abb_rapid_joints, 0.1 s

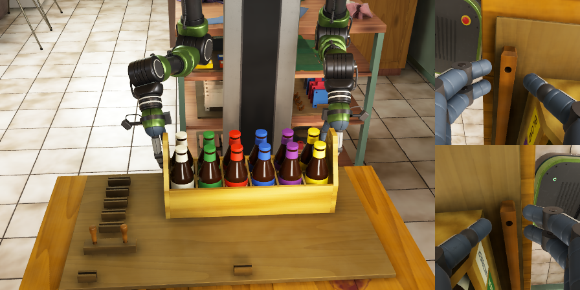R joints 14 -14 119 22 -71 159, 425 -252 828, -2 14 -99, -99 -15 0, 32, tips 0 -25 145, 12 24 146, -12 24 146. L joints -3 -27 129 -5 -62 -167, 356 206 827, 1 -7 -100, 99 14 0, 32, tips 0 25 145, 12 -24 147, -12 -24 147. Torso joints 628. Base. Camera 1645 1 1599, -86 -7 -51, -8 100 0
T_ROB_R: MoveAbsJ [14.4,-13.6,118.8,21.6,-70.7,159.2], vmax, fine, tool0;
T_ROB_R: g_MoveTo 31.9;
T_ROB_R: Set_thumb [0.0,-25.2,145.3];
T_ROB_R: Set_index [11.5,23.7,146.3];
T_ROB_R: Set_middle [-11.5,23.9,146.4];
T_ROB_L: MoveAbsJ [-2.7,-27.4,128.9,-4.5,-61.7,-166.9], vmax, fine, tool0;
T_ROB_L: g_MoveTo 32.2;
T_ROB_L: Set_thumb [0.0,25.0,145.4];
T_ROB_L: Set_index [11.5,-24.3,146.8];
T_ROB_L: Set_middle [-11.5,-24.3,146.8];
Set_torso [627.6];
Set_base [0.0,0.0,0.0];

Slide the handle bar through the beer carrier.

T_ROB_R: MoveAbsJ [14.5,-13.6,119.5,21.5,-71.3,159.4], vmax, fine, tool0;
T_ROB_R: g_MoveTo 31.7;
T_ROB_R: Set_thumb [0.0,-24.5,145.5];
T_ROB_R: Set_index [11.5,23.8,146.1];
T_ROB_R: Set_middle [-11.5,23.8,146.4];
T_ROB_L: MoveAbsJ [-2.7,-27.3,129.5,-4.5,-62.4,-167.0], vmax, fine, tool0;
T_ROB_L: g_MoveTo 32.1;
T_ROB_L: Set_thumb [0.0,24.7,146.1];
T_ROB_L: Set_index [11.5,-24.5,146.7];
T_ROB_L: Set_middle [-11.5,-24.5,146.7];
Set_torso [615.4];
Set_base [0.0,-0.1,0.0];
